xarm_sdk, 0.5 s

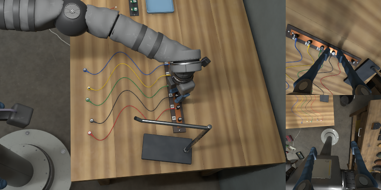R 327 -94 496, 0 0 -100, 21 -98 0, 124. L 737 206 37, 7 -1 -100, 41 -91 3, 25. Camera 549 -206 1022, 6 38 -92, 100 2 7
right.set_servo_cartesian([326.9, -94.1, 496.4, -179.9, 0.0, 12.3])
right.set_gripper_position(850)
left.set_servo_cartesian([736.7, 206.0, 36.6, 178.1, -3.5, 24.2])
left.set_gripper_position(169)

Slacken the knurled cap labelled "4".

left.set_servo_cartesian([737.0, 205.3, 35.0, 178.1, -3.6, 24.2])
left.set_gripper_position(59)
